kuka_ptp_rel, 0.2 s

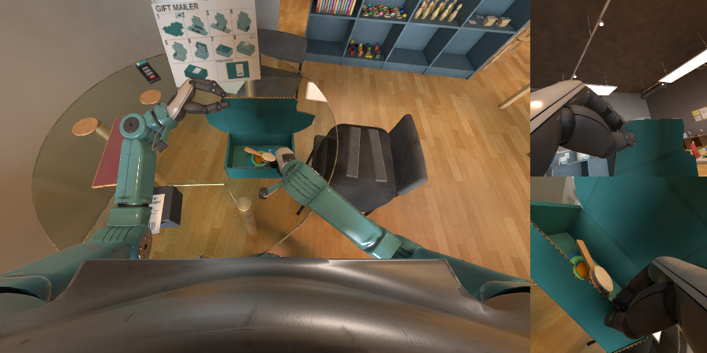R joints 22 16 -50 121 -14 -84 47, 436 -51 64, 18 2 -98, 98 10 18, 0, tips 15 41 124, 19 53 125, 5 52 125. L joints 26 13 0 93 108 -60 -50, 532 106 252, 18 -92 -34, -48 22 -85, 0, tips 20 -43 124, 20 -58 126, 5 -49 123. Torso joints 279. Base. Head 0 62. Camera 143 0 565, 47 0 -88, 0 -100 0

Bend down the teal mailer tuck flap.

R: PTP_REL {A1 0.05, A2 -0.03, A3 0.02, A4 -0.09, A5 0.05, A6 0.02, A7 -0.01}
L: PTP_REL {A1 -0.50, A2 -0.25, A3 0.03, A4 -2.63, A5 4.18, A6 -3.02, A7 -11.18}
L: SET_thumb({thumb_x -2.2, thumb_y 0.9, thumb_z 0.2})
L: SET_middle({middle_x 0.0, middle_y -1.0, middle_z 0.4})
